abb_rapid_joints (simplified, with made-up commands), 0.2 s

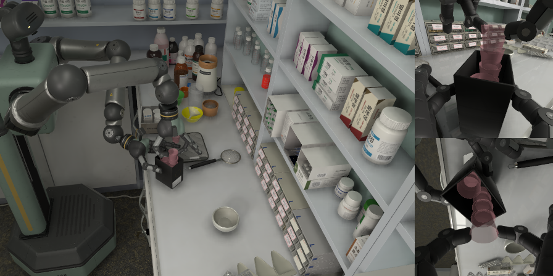R joints 146 34 -144 94 -80 30 121, 553 -387 143, 6 -24 -97, 99 17 2, 29, tips 0 -24 128, 23 92 138, 0 23 131, -23 90 140. L joints 103 -19 -115 92 -18 -63 -133, 526 -351 77, 77 -62 -16, -63 -78 0, 61, tips 0 42 145, 23 -79 145, 0 -37 146, -23 -86 142. Torso joints 577. Camera 434 -1273 992, 20 74 -65, 98 -20 7
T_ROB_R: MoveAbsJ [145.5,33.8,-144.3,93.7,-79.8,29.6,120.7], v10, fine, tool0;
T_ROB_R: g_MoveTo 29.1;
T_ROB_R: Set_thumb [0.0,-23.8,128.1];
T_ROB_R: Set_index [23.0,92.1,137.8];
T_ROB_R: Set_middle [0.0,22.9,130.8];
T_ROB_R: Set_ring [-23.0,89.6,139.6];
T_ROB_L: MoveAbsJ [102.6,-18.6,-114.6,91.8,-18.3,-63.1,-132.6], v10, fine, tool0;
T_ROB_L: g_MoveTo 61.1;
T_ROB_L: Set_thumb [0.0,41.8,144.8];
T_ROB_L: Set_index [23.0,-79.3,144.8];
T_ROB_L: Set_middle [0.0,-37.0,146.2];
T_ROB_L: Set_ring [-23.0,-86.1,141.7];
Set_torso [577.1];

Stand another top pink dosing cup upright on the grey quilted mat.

T_ROB_R: g_MoveTo 14.4;
T_ROB_R: Set_thumb [0.0,-21.4,126.9];
T_ROB_R: Set_index [23.0,89.7,139.2];
T_ROB_R: Set_middle [0.0,17.3,128.9];
T_ROB_R: Set_ring [-23.0,92.4,137.4];
T_ROB_L: g_MoveTo 64.4;
T_ROB_L: Set_thumb [0.0,44.8,144.8];
T_ROB_L: Set_index [23.0,-81.8,143.8];
T_ROB_L: Set_middle [0.0,-40.0,146.2];
T_ROB_L: Set_ring [-23.0,-86.3,141.4];
